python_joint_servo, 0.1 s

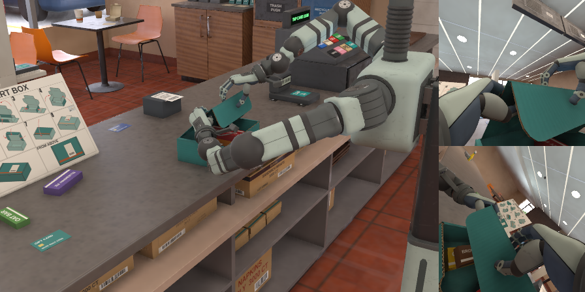R joints 123 31 52 111 12 20 -54, 561 -10 1125, 33 27 -90, 70 57 43, 39, tips 14 12 104, 18 65 105, 3 63 105, -10 58 102. L joints 71 47 75 88 -41 -12 -54, 593 84 1100, 25 -94 -23, -73 -2 -68, 3, tips 14 -33 103, 17 -48 104, 3 -50 104, -11 -50 103. Torso joints 816. Base. Camera -223 1405 1654, 47 -79 -39, -87 -50 -2
right.servo_j([2.149, 0.542, 0.900, 1.943, 0.207, 0.355, -0.950])
right.gripper.move(0.039)
right.move_thumb(0.014, 0.012, 0.104)
right.move_index(0.018, 0.065, 0.105)
right.move_middle(0.003, 0.063, 0.105)
right.move_ring(-0.010, 0.058, 0.102)
left.servo_j([1.237, 0.829, 1.305, 1.543, -0.710, -0.209, -0.951])
left.gripper.move(0.003)
left.move_thumb(0.014, -0.033, 0.103)
left.move_index(0.017, -0.048, 0.104)
left.move_middle(0.003, -0.050, 0.104)
left.move_ring(-0.011, -0.050, 0.103)
torso.move(0.816)
base.move(0.000, 0.000, 0.000)

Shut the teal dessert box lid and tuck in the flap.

right.servo_j([2.108, 0.577, 0.880, 1.946, 0.095, 0.363, -1.070])
right.gripper.move(0.035)
right.move_thumb(0.013, 0.014, 0.104)
right.move_index(0.018, 0.062, 0.105)
left.servo_j([1.237, 0.828, 1.306, 1.542, -0.709, -0.209, -0.946])
left.gripper.move(0.000)
left.move_thumb(0.018, -0.055, 0.091)
left.move_index(0.017, -0.034, 0.098)
left.move_middle(0.003, -0.044, 0.102)
left.move_ring(-0.010, -0.046, 0.102)
